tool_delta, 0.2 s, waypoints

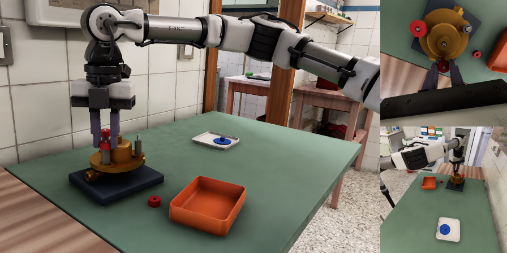R -158 209 563, 0 100 -1, 100 0 -1, 23. Base. Camera 1183, 2 29 96, 100 -5 0

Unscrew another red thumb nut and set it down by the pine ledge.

R500500500501500440477
